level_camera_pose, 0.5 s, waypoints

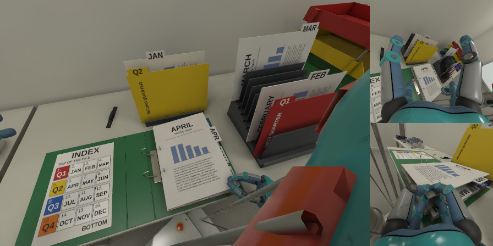R 135 438 121, -95 10 31, 31 58 76, 3, tips 0 -8 121, 7 0 122, 0 8 122, -6 0 122. L -310 140 154, 52 18 84, 9 -98 16, 126, tips 0 73 123, 73 0 123, 0 -73 123, -73 0 123. Base. Head -40 52. Camera 1215, 0 79 62, 100 0 0
R534609280405510531531558576003t500500500i500500500m500500500r500500500 L423535288552518584509402516126t500500500i500500500m500500500r500500500 B500500500 E500500

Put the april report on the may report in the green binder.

R534609280405510531531558576008t500497500i503500500m500503500r498500500
